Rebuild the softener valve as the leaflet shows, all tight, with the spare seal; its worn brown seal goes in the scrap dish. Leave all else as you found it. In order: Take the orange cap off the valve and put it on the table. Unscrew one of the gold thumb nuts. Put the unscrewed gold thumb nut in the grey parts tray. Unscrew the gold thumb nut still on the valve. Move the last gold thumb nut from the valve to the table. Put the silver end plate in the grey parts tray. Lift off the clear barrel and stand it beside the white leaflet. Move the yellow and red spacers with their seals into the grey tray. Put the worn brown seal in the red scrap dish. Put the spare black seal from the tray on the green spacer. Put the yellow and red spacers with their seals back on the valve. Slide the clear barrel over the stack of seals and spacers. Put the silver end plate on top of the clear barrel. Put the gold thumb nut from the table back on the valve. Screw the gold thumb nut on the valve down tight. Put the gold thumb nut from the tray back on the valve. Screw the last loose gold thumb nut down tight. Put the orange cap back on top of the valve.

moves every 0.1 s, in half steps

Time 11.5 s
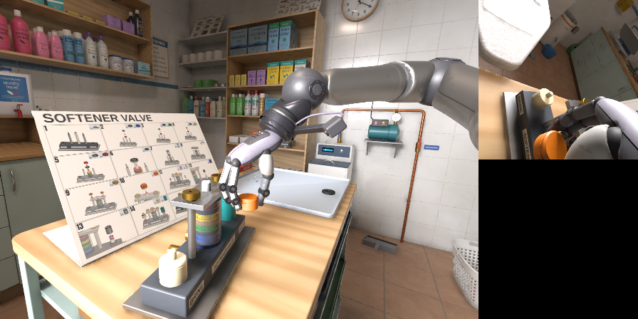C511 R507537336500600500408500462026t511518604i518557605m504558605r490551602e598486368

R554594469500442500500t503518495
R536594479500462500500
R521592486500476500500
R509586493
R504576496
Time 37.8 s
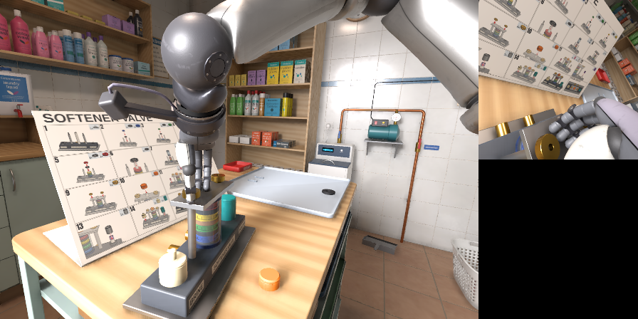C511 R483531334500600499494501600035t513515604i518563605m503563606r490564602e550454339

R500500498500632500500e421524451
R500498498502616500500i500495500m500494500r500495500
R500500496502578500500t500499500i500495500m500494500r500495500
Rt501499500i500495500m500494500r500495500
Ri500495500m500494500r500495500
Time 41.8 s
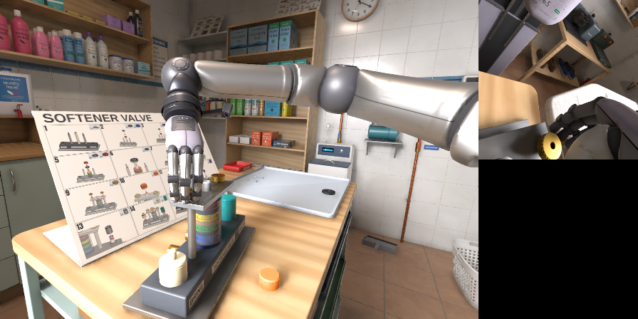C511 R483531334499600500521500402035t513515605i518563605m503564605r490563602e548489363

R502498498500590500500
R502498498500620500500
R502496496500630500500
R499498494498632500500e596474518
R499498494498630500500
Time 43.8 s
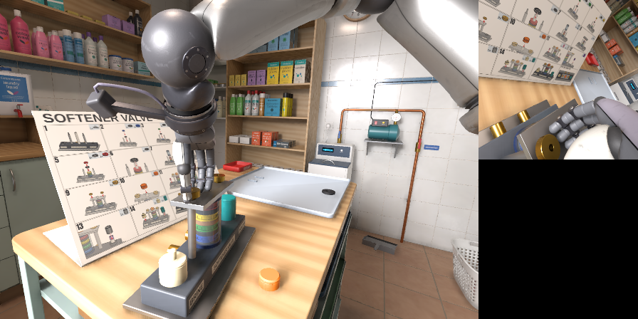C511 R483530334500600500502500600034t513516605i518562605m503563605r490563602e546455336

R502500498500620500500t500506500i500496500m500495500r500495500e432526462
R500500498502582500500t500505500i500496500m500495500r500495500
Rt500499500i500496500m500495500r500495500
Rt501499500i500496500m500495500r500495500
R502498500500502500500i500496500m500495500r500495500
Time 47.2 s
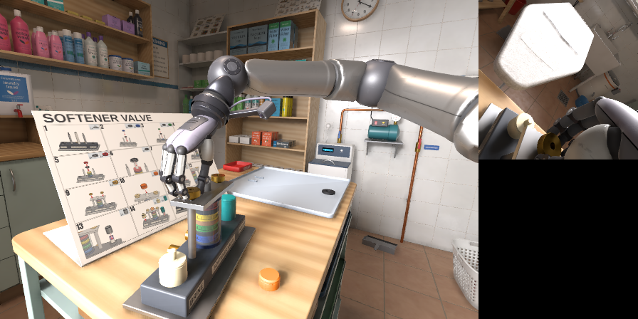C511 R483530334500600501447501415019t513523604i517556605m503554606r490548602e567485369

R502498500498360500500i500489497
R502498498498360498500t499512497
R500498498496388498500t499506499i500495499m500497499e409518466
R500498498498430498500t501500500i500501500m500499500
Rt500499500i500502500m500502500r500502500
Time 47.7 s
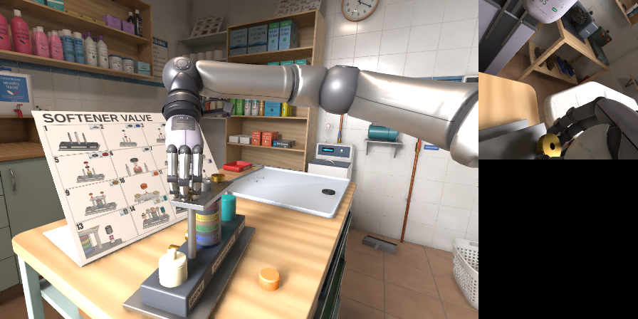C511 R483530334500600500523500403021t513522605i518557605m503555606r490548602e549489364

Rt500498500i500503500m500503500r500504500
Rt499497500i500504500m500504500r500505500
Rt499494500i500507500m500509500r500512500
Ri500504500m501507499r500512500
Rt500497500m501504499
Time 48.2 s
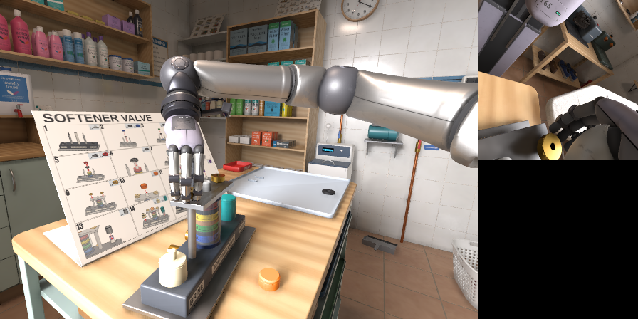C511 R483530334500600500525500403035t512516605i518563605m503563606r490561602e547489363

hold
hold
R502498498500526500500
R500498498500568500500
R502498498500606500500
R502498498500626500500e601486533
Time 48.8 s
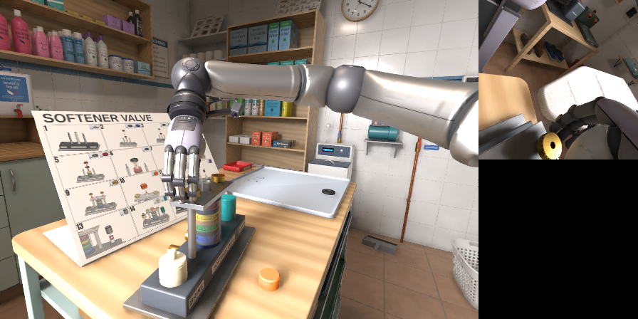C511 R483530334500600501496501400035t513516605i518563605m504563605r490563602e554488366

R502498496500632502500
R499498494498632502500
R499496494498628502500
R499496494498622502500e561452491
R500496496498614502500
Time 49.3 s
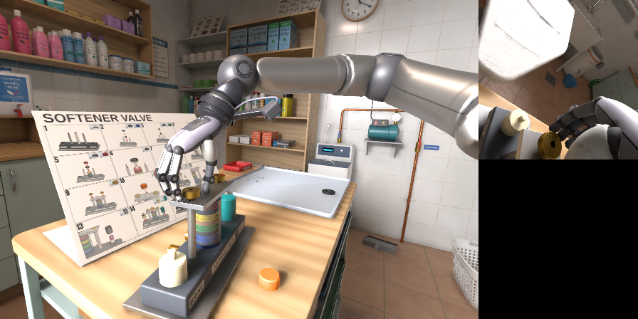C511 R483530334501600501418501443035t513516605i518563605m504563605r490563602e572481368

R500498496498608502500
R500498496498604502500e503426462
R498498496498606502500
R498498496500612500500e467426447
R498498498500620500500
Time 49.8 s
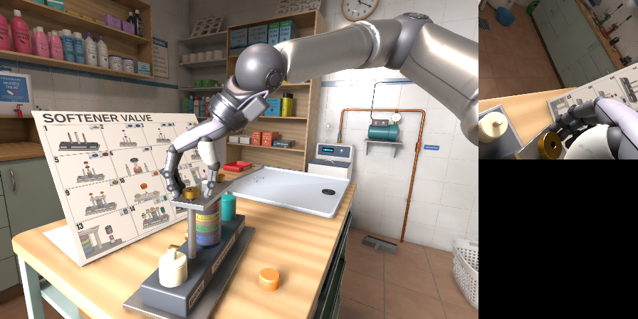C511 R483530334501600500401501516035t513516605i518563605m504563605r490563602e572466360

R498498498500626502500
R496496500500632502500e419440419
R498496500502634502500
R498498498502634502500e404470418
R500500498502634500500
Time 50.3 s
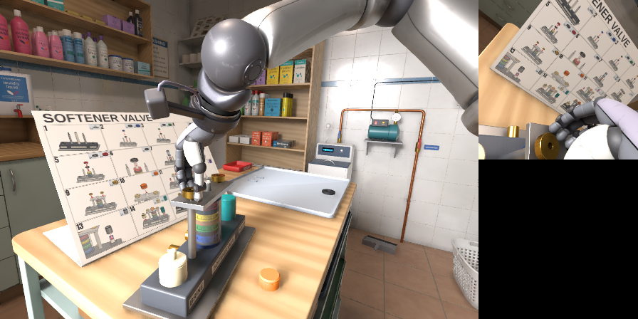C511 R483530334500600500454500589035t513516605i518563605m504563605r490563602e556455344

R500500496500632500500t500503500i500499500m500499500r500499500
R500498498500632500500t500507500i500495500m500495500r500495500e416514439
R500498498500632500500
R500498498502606500500t500506500i500495500m500495500r500494500
R500500498502564500500t500501500i500495500m500495500r500494500e464518483
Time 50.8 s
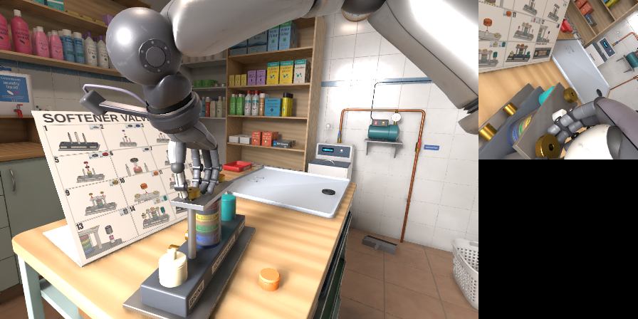C511 R483530334500600499537501593026t512520605i518559605m504559605r490559602e539457332

Rt501500500i500495500m500495500r500494500
Ri500494500m500495500r500494500
Ri500500499m500495500r500494500
R500498498500500500500m500495500r500494500
Rt501506499i500496499m500499499
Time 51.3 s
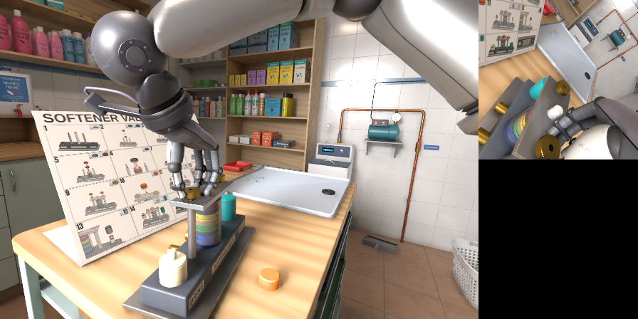C511 R483530334500600500554500584022t512519605i518555605m504553606r490549603e538458331

Rt501511498i500493499m500498499
Rm500498498
Rt502511497i499493498m500497498
Rt502511497
Ri499492498
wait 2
R500500498500456500500
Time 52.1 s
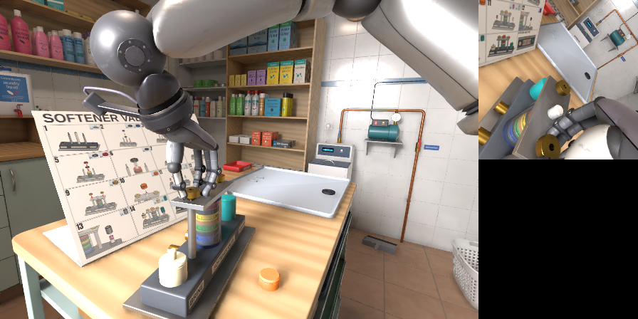C511 R483530334500600500554500584020t511521604i517554606m503553605r490547602e538458331

R500500498500412500500e546480526
R502498498500376500500
R500498498500366500500e582484559
R500498498500364500500t501513497i500491497m500497499
R500500496500362500500t500515496i500490497m500497499
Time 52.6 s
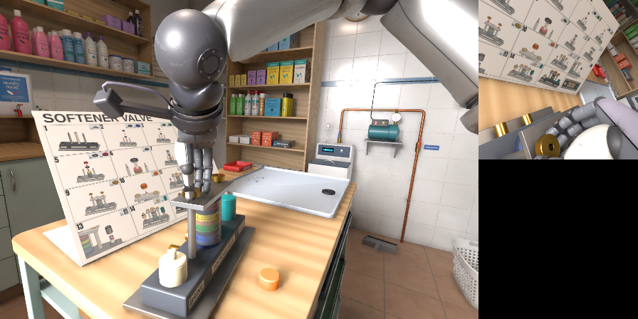C511 R483530334500600500480500598019t513521605i517554606m503553605r490547602e550454339

R502500496500362500500e598526588
R502500496500362500500
R502500496500362500500
R502500496500362500500i499489497m501496499e580574583
R502500496500368500500
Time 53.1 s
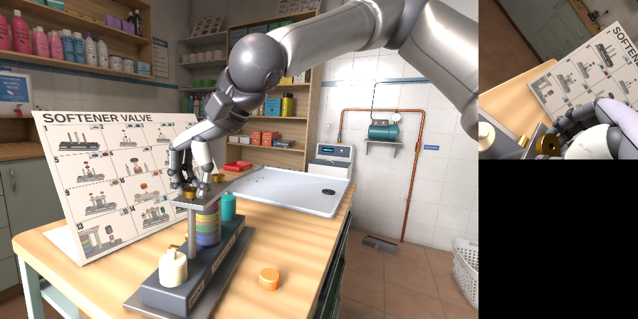C511 R483530334500600500407500537019t512523604i518555606m503553605r490547602e569462357

R502500498500374500500e542592567
R502500498500378500500
R502500498498380500500
R502500500498378500500e475580534
R502500500498372500500
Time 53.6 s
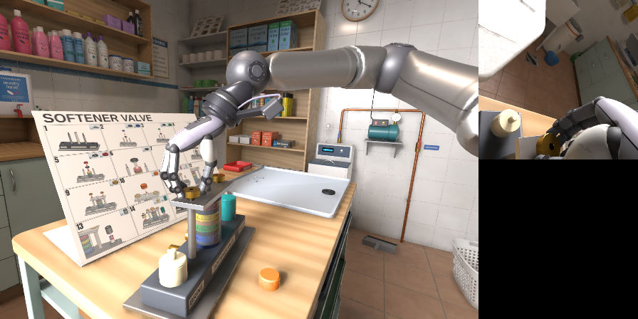C511 R483530334500600501412501452019t512523604i517555606m504554605r490547602e573480368

R502500500498366500500
R502500498498360500500
R502500498498360500500t500512497i500487496e394530479
R502500498500360500500
R502500498500380498500t500507498i500493498m500497499
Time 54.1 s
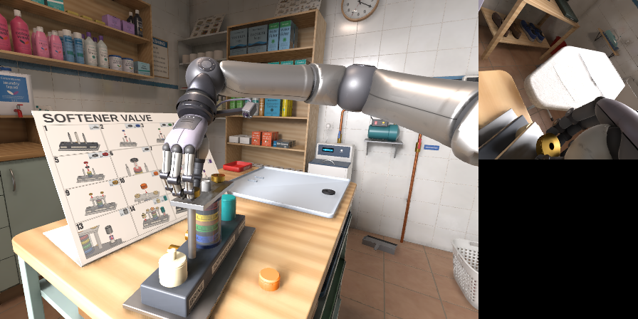C511 R483530334499600500490500401019t512523604i518555606m504554605r490547602e556488367

R502500498500420498500t500501500i499500500m500499500
Rt500499500i499502500m500501500r500502500
Rt500498500i500503500m500503500r500503500
Rt500497500i500504500m500504500r500505500
Rt500493500i500508500m500508500r500510500
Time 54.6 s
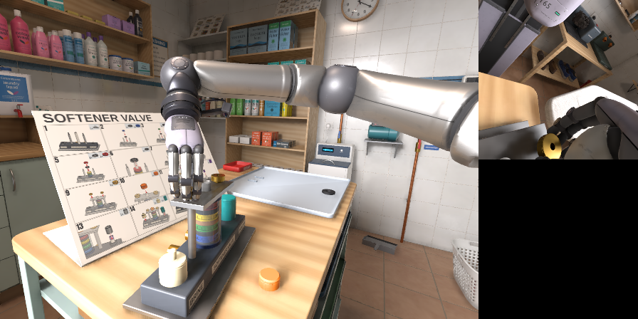C511 R483530334500600500524500403025t512520605i517558606m504556605r490550602e547489363

R500498498t500495500i500506500m500508500r500514500
Rm500505500r500510500
Rr500507500
hold
R500498496500520500500t501500500
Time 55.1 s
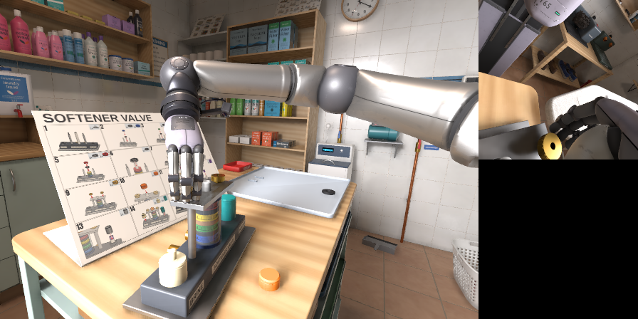C511 R483530334500600500524500403036t512515605i517564606m503563606r489563602e547489363

R500498496500560500500e548502524
R502498498500598500500i500499500
R502498498500622500500
R502498498500630500500
R499498494500632502500
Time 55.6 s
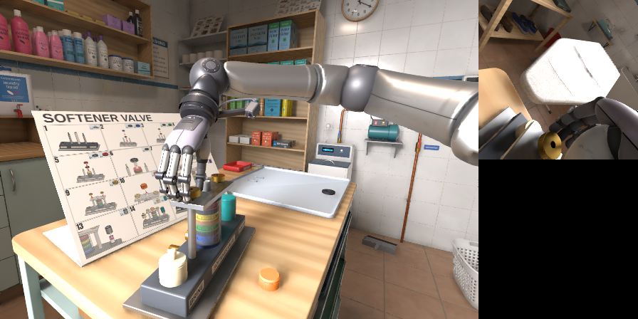C511 R483530334501600501463501407035t513515605i517563606m503563606r489564602e561487368

R499498494498630502500e583464505
R499498494498624502500
R500496496498616502500
R500496496498608502500e526434472
R500496496498604502500
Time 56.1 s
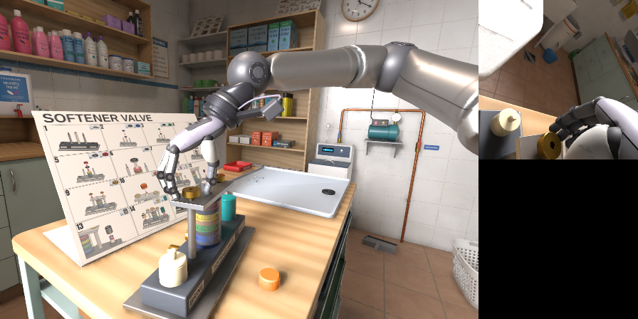C511 R483530334500600501405501469035t513515605i517563606m503563606r489564602e574476366

R500498496498604502500e490428457
R498498498500610500500
R498498498500618500500e450426438
R498498498500626500500
R498498498500632502500
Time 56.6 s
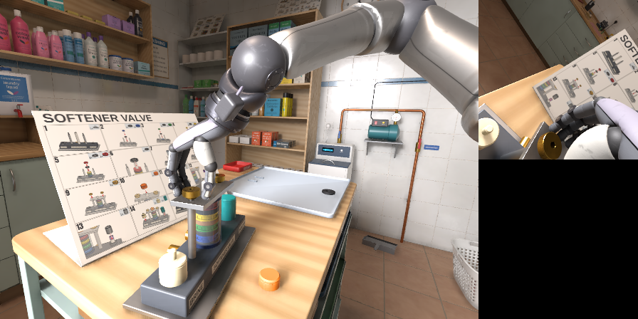C511 R483530334501600500411501546035t513515605i517563606m503563606r489564602e568461355

R498498500502634502500e410452416
R498498498502634502500
R498498498502634502500
R500500498500632500500e409498428
R500500498500632500500t500505500i500493500m500494500r500494500
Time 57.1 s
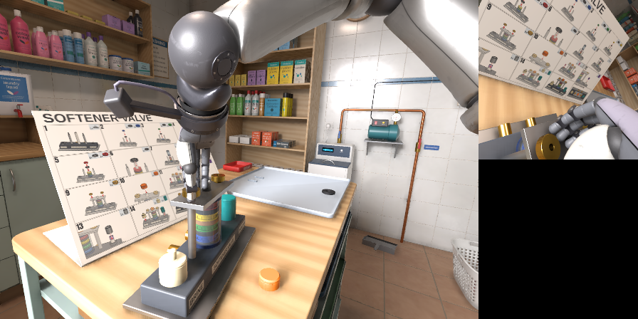C511 R483530334500600500487500599035t513515605i517563606m503563606r489564602e549454338

R500500498500632500500e420526453
R500498496502614500500t500505500i500492499m500494500r500494500
R500498496502574500500t500504500i500492499m500494500r500494500
Rt500504500i500497500m500494500r500494500
Rt500504500i500499500m500494500r500494500
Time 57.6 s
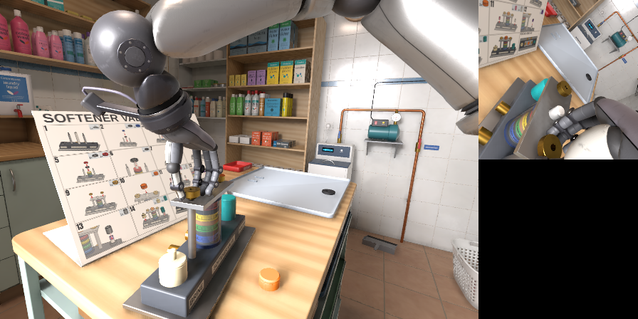C511 R483530334500600500554500584022t513521605i517555606m503555606r489555603e538458331

Rt500504499i500496499m500499499r500494500
Rt501509497i500493497m500498498
R500500498500494500500t501510497i500492497
R502498498500460500500t501511498i500491498m500496499r500498500e521490512
R502496498500418500500t501510498m500496499
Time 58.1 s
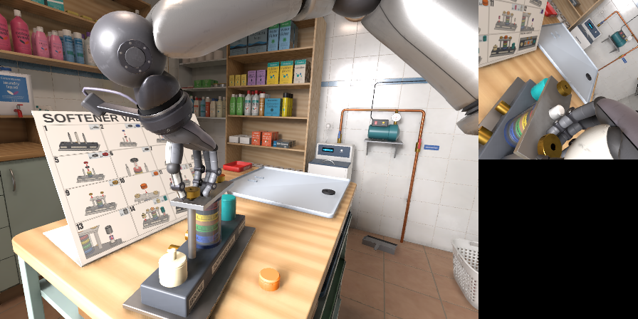C511 R483530334500600500550500587020t513522604i518555605m503555605r489549603e538457331

R502496498500382500500e566476542
R500496498500366500500t501511497
R500498496500362500500t501513497i499490497e589494570
R502498496500362500500t500514496m500496498
R502496496500362500500t500515496i499489497
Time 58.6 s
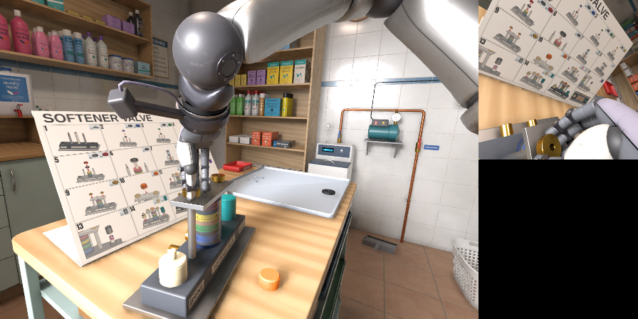C511 R483530334500600500463500593019t513522604i518554606m503554605r489548603e554454342

R502496496500362500500e598542590
R502496496500362500500
R502496498500364500500m501496499
R502496498500368502500e567582576
R502496498500374502500
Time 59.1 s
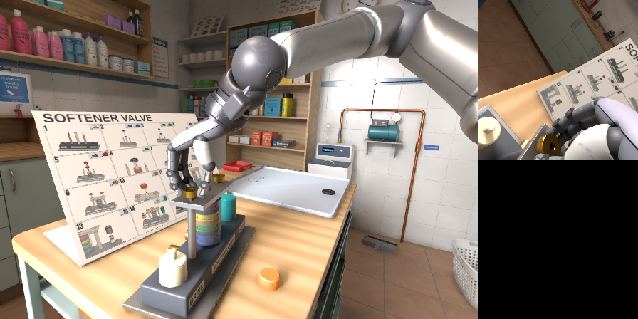C511 R483530334501600500402501521019t513523604i518555606m503554606r489548603e572465359

R502496500498378502500e523596560
R502496500500380502500
R500496500500378500500
R500498500500372500500
R500498500498364500500e430556508
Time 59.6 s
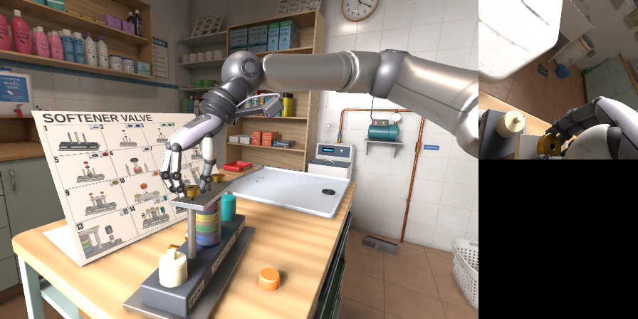C511 R483530334501600501421501439019t512523604i518555606m504555606r489548603e571482368

R500498498498360500500
R500498498498360500500
R500498498498360500500
R500496498498376500500t502513496i499488496
R500496498500416500500
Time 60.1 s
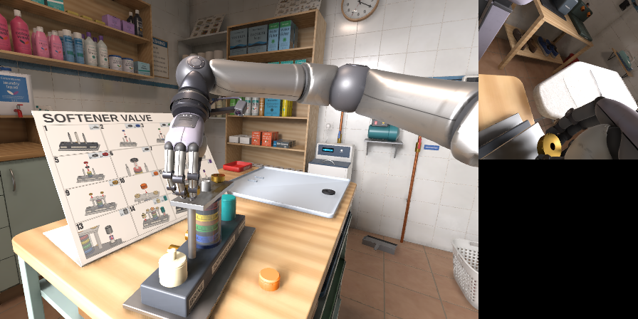C511 R483529334500600500506500400019t512523604i518555606m504555606r489548603e552488365

hold
R502498498
hold
hold
R502486500e502504502
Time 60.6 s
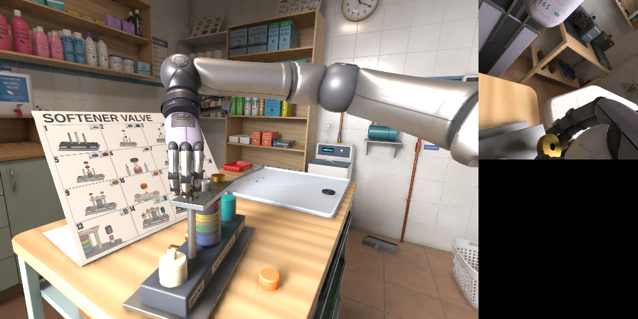C511 R483529334500600500524500403019t513523604i518554606m504554606r489548603e547488363

R504472502500502500500e504498502
R515448513500506500500
R529432528500512500500
R548432548500520500500t502510498i500491497m500497499
R566446568500526500500
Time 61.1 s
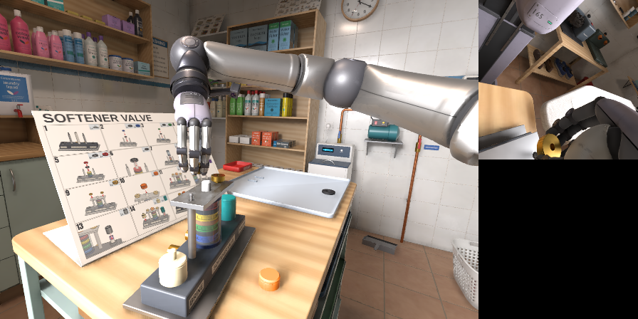C511 R487520338500600500519500402019t513522604i518554606m504554606r489548603e552485364

R582468585500532500500
R591484594500536500500t501512497
R593494598500538498500t501513496i499491497
R593496598500538498500t501515496i499490497e606528521
R593498598500538498500i499489497m500496499e598534515
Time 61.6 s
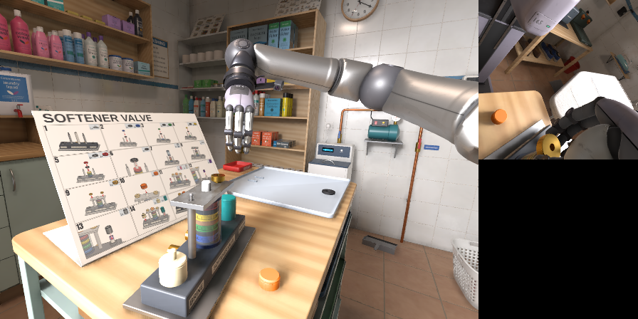C511 R505516358500600500494500400019t513522604i518554606m503554606r489548603e574487370

R595498600500538500500m500496498
R595502600502538500500
R595506600502538500500
R593524600500538498500
R593546600500540498500
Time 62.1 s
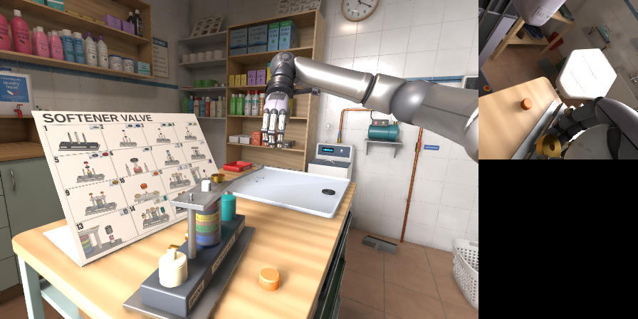C511 R523516377499600500469500405019t513522604i518554606m503553605r489548603e593494371

R593570600500540498500t502512497i499490497m500497499
R595586600502538500500t502514496i499489496
R595596600502538500500t502515496
R593598600502538500500t501515496m501497499
R593600600500538498500
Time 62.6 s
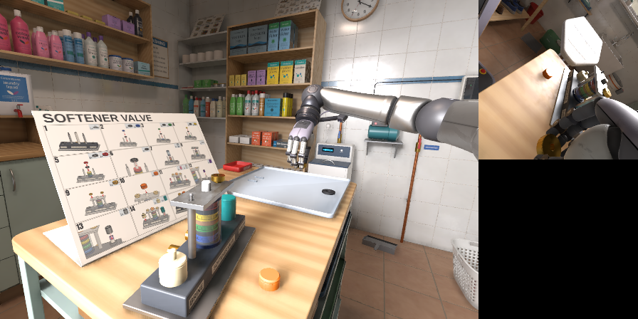C511 R544534400499600500442499419019t513522604i517554606m503553605r489548603e605502369

R591600598500538498500
R584600589502534498500
R571598576502530500500
R551590554502522500500
R533580535502514500500
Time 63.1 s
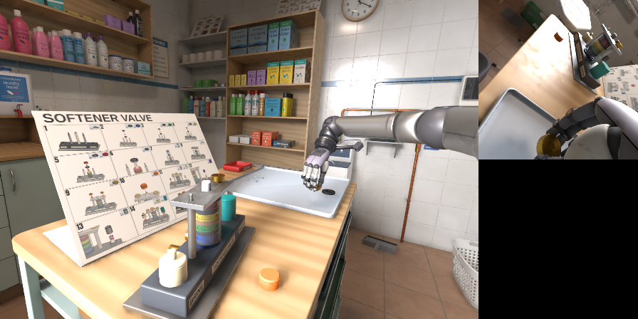C511 R561555418500600499424499435019t513522604i517554606m504554605r489548603e605505369

R518562519
R507544507t501511497i500492497m500498499
R502524502t500504499i500497499m500499499
Rt500499500i500501500m500501500r500501500
Rt500498500i500502500m500502500r500503500
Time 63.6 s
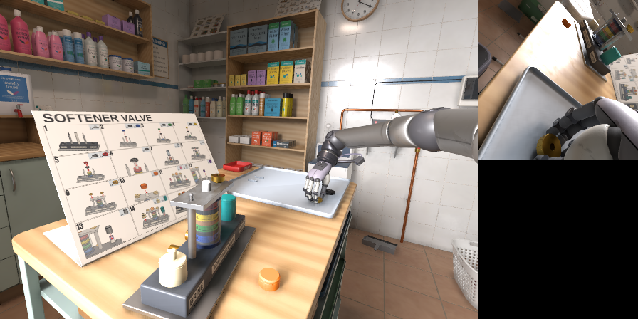C511 R563565421500600499423499437020t513521604i518555605m504554605r489548603e602506370

Rt500497500i500503500m500503500r500504500
Rt500496500i500504500m500504500r500505500
Rt500492500i500509500m500509500r500514500
R498498496t500495500i500510500
Ri500508500r500511499
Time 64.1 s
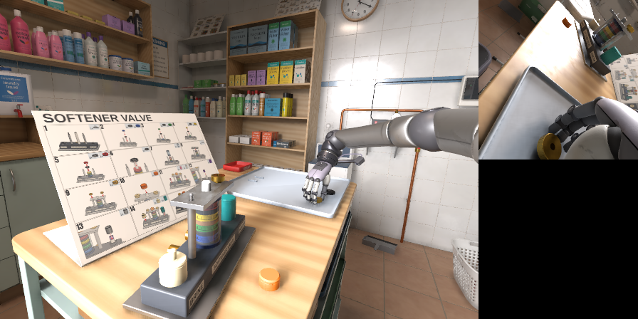C511 R563565421500600500423500437036t513514604i518564606m504563605r489561603e602506370

hold
Ri500499500r500502500
R500498498
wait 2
R500484498i500499500
R498468496502502500500
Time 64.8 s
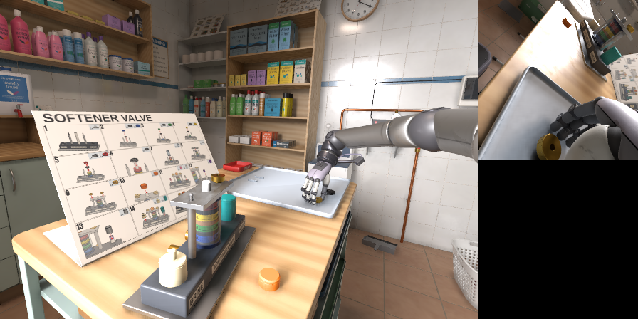C511 R563564421500600500423500437039t513514604i518565606m504565605r489565602e602506370

R495442494502504500500
R491424489500510500500t500499500i500501500m500501500r500501500
R478410478500522500500
R461406463500538500500
R441402447500558500500
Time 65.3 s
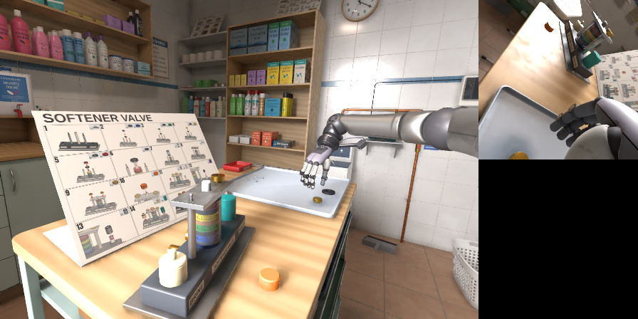C511 R560550418500600500416500445040t513513604i518566606m503566605r489566602e609506367

R426402432500572500500
R415400423500584500500
R408400418500590500500
R406400416498592502500
R404402414498592502500
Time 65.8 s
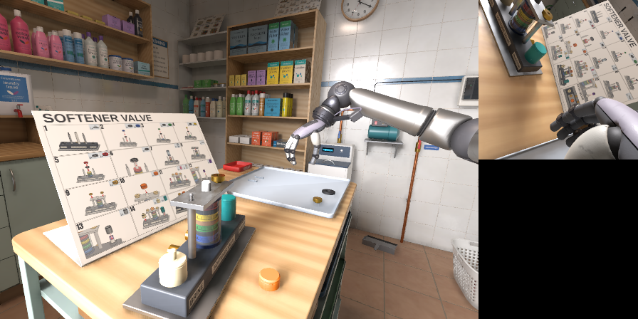C511 R543530404501600501400501499040t513513604i518566605m503566605r489566602e619511362

R404408414498592502500
R404418414500592502500
R404440416500594502500
R404462416500594504500
R404480416500594504500e399432535
